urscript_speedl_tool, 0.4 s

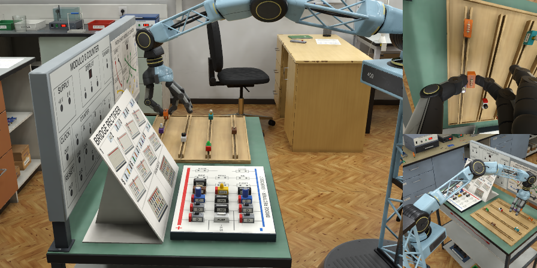R -142 540 1690, 16 99 -2, 99 -16 1, 10, tips 0 -15 173, 30 94 176, 0 18 177, -30 95 176. Camera 630, 0 35 94, 100 1 0

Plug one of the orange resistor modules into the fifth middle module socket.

speedl(in_tool([0.051, -0.030, 0.065, 0.00, -0.01, 0.06]), a=5)
rq_move(255)
set_thumb([0.000, 0.000, 0.000])
set_index([0.000, 0.000, 0.000])
set_middle([0.000, 0.000, 0.000])
set_ring([0.000, 0.000, 0.000])
